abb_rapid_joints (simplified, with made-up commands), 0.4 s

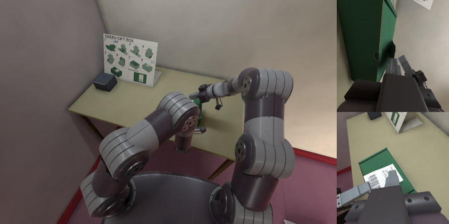R joints 4 35 16 89 -107 -46 56, 572 -72 144, 33 67 -67, 89 -45 0, 0. L joints -46 37 31 110 42 -78 89, 487 -45 117, 98 -7 -18, 18 -2 98, 0. Torso joints 652. Base. Head 6 53. Camera 17 6 720, 60 6 -80, 10 -100 0
T_ROB_R: MoveAbsJ [4.0,34.9,15.6,89.4,-106.9,-45.9,55.6], v10, fine, tool0;
T_ROB_R: g_MoveTo 0.0;
T_ROB_L: MoveAbsJ [-46.4,37.2,31.1,109.9,42.2,-78.4,88.6], v10, fine, tool0;
T_ROB_L: g_MoveTo 0.3;
Set_torso [652.0];
Set_base [0.0,0.0,0.0];
Set_head [5.6,52.8];

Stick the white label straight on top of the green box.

T_ROB_R: MoveAbsJ [1.1,38.6,17.9,87.2,-101.1,-43.2,50.8], v150, fine, tool0;
T_ROB_L: MoveAbsJ [-46.9,39.9,30.5,109.8,42.5,-79.9,89.9], v40, fine, tool0;
T_ROB_L: g_MoveTo 0.1;
Set_torso [650.9];
Set_base [0.1,0.0,0.0];
